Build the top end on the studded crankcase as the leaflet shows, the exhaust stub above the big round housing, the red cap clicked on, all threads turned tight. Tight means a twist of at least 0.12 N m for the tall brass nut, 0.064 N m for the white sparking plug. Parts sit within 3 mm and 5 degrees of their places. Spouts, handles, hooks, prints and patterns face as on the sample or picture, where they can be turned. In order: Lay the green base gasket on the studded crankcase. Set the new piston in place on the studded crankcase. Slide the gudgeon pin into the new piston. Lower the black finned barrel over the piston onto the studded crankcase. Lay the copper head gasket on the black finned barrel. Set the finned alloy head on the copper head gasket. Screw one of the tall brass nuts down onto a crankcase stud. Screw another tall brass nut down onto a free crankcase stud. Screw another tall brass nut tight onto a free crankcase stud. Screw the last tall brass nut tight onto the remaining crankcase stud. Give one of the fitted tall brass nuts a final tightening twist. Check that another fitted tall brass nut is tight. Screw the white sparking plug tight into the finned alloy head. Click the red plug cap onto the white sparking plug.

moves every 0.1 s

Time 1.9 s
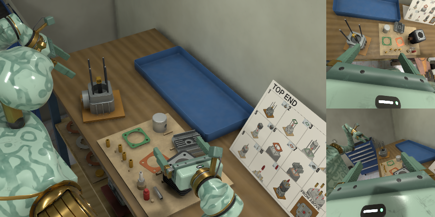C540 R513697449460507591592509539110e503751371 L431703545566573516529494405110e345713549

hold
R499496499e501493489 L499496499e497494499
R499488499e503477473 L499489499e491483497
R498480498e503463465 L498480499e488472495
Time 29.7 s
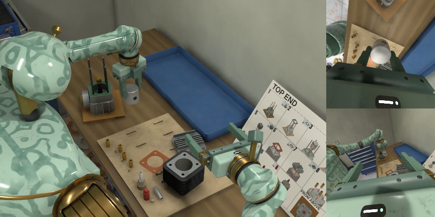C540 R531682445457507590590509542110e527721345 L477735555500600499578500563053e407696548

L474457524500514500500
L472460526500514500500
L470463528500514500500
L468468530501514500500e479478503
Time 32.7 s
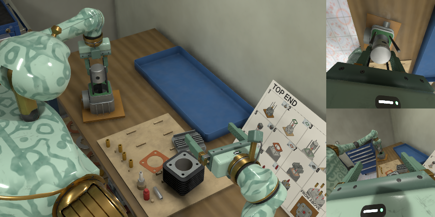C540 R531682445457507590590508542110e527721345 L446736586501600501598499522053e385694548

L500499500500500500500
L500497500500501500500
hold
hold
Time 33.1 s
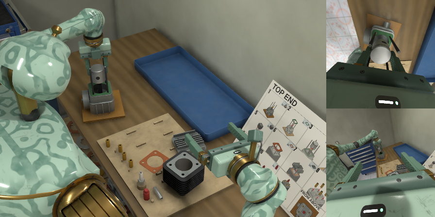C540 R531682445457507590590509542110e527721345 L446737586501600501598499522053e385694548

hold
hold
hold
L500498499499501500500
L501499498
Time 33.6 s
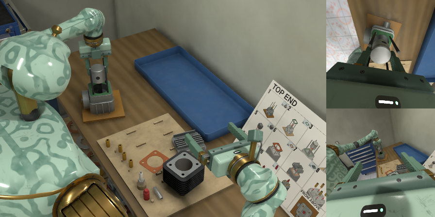C540 R531682445457507590590509542110e527721345 L446737586500600500598500522053e385694548

L501501498499501500500
L501504498
L500506498
L500507499
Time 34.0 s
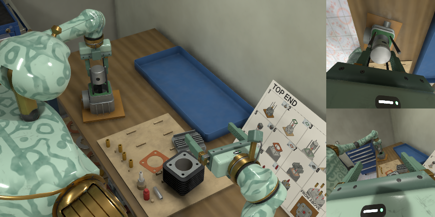C540 R531682445457507590590509542110e527721345 L446738586500600500598500522053e386694548

L500507499
L500508499
L500508498
L500499499500501500500
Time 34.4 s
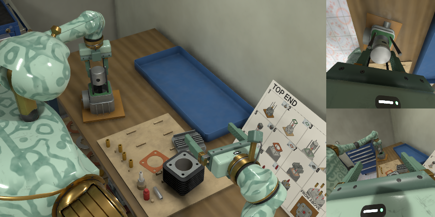C540 R531682445457507590590508542110e527721345 L446739586500600501597500523053e385695548

hold
L500499499499501500500
hold
hold
hold
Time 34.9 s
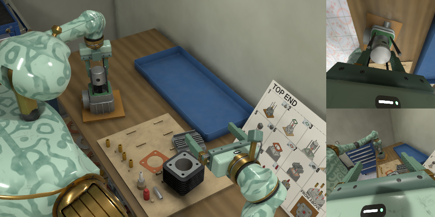C540 R531682445457507590590509542110e527721345 L446739586500600500598500522053e386695548

hold
L501501499500501499500
L501502499
L501505499
L501507499
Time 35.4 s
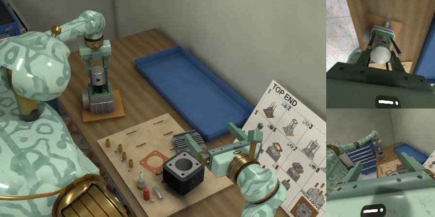C540 R531682445457507590590508542110e527721345 L446739586500600500597500522053e385695548

L501510498
L500500501500500500500
L501500500499501500500
hold
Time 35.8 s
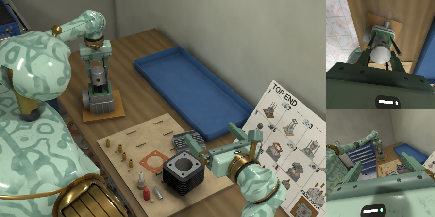C540 R531682445457507590590509542110e527721345 L446739586500600499597500523053e386695548

hold
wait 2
L501500499
L501500499499497499500
L501500499499491499500
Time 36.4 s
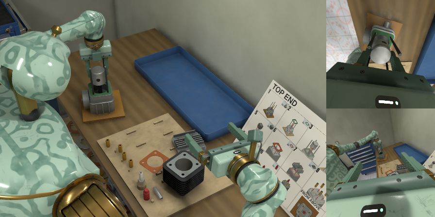C540 R531682445457507590590509542110e527721345 L446739586500600500597500524053e385695548

L501501498500491499500
L501503499
L501505499
L501505499
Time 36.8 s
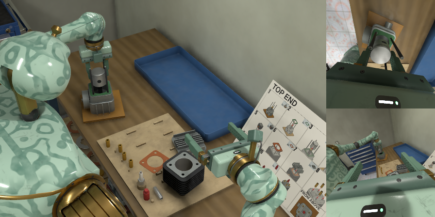C540 R531682445457507590590509542110e527721345 L446741586501600500595500532053e385695548

L501504499
L501504499
L501504499
L501505499
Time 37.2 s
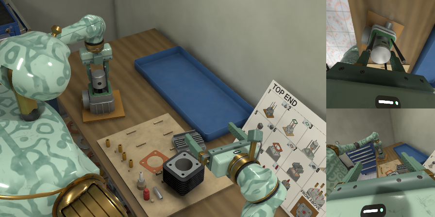C540 R531682445457507590590509542110e527721345 L446743586501600500595500532053e385696548

L501504499
hold
L500499500500500500500
L500499499
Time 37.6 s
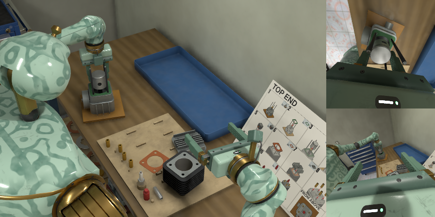C540 R531682445457507590590509542110e527721345 L446744586500600500595500532053e385696548

hold
hold
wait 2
L500499499499500500500
L500499499499498500500
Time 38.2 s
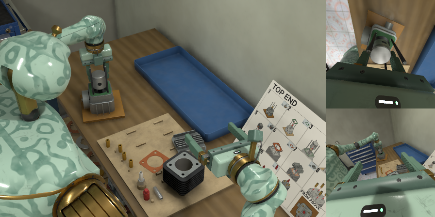C540 R531682445457507590590509542110e527721345 L446744586500600500595500532053e385696548

L500500499499497500510
hold
hold
hold
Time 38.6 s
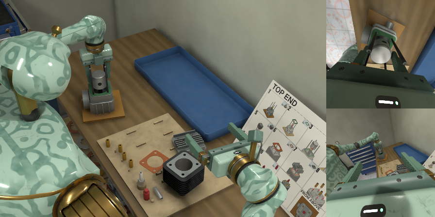C540 R531682445457507590590509542110e527721345 L446744586500600499594500535063e385696548

hold
hold
hold
L500483499499496500500
L500467499498491500500
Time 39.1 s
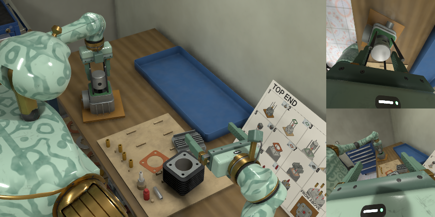C540 R531682445457507590590509542110e527721345 L446739586501600498592500538063e386695548

L500459499498489499500
L501460497498489499500
L505464490497489500500
L510469480496486500500
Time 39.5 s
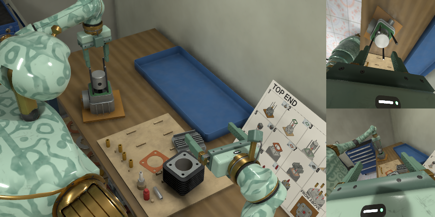C540 R531682445457507590590509542110e527721345 L448723583502600494584502554063e386687550

L519480463495480500500
L526490449493473500500
L529498443491465501500
L530501441488458502500
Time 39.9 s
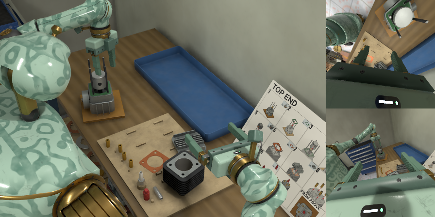C540 R531682445457507590590509542110e527721345 L458720561505599485553510584063e387683550

L530505441486456503500
L530508441485456505460
L530512441485455507460
L530515442484455508474
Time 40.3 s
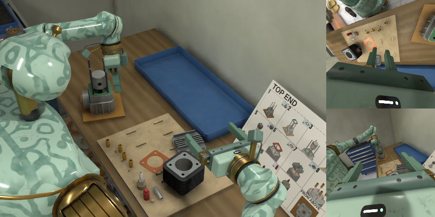C540 R531682445457507590590509542110e527721345 L470724536511595471490531595018e392682551

L529518443483457509500
L528521444483458511500
L528524446482458513500
L528527447481459514500
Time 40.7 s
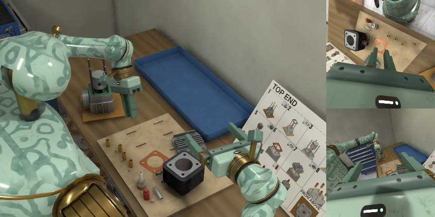C540 R531682445457507590590509542110e527721345 L481733513516588456432543560018e400686550

L526529449481460515500
L525532449481460517500
L525535451480461519500
L524538453479462520500
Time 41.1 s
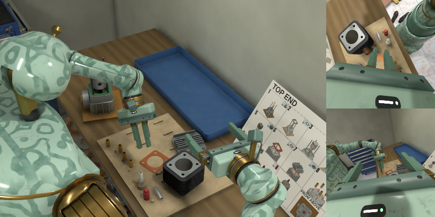C540 R531682445457507590590509542110e527721345 L491747492521579443404527501018e410694547

L523541455479463521500
L521539460480467520500
L513526475487479512500
L505510491
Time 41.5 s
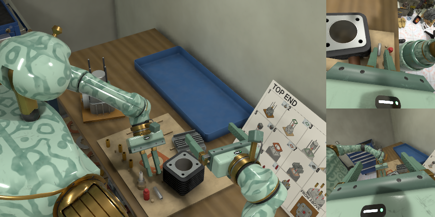C540 R531682445457507590590509542110e527721345 L498759479526572435407500463018e419705542

hold
L500500500500499499500
hold
L500500499500500500500
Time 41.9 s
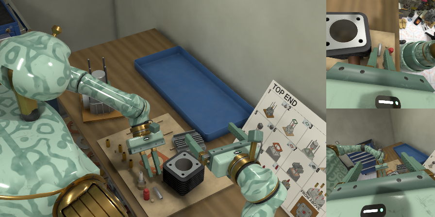C540 R531682445457507590590509542110e527721345 L498760479527571435408500461018e418705542

L500501498
L502511495500501500500
L504521492
L503526492500501500500
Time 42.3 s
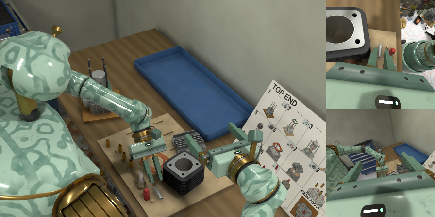C540 R531682445457507590590509542110e527721345 L499765476526571435408500462018e420708540

L502526495500501500500
L500522498
L500516499
L500509500
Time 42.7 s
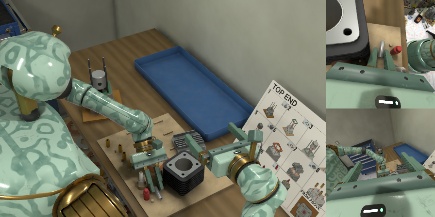C540 R531682445457507590590509542110e527721345 L500774475526571435407499463018e421713537

hold
hold
L499501500500500500488
hold
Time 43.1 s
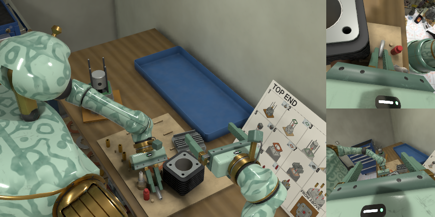C540 R531682445457507590590509542110e527721345 L500774475526571434407500463013e421714537

hold
hold
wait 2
L499491500
L499480500
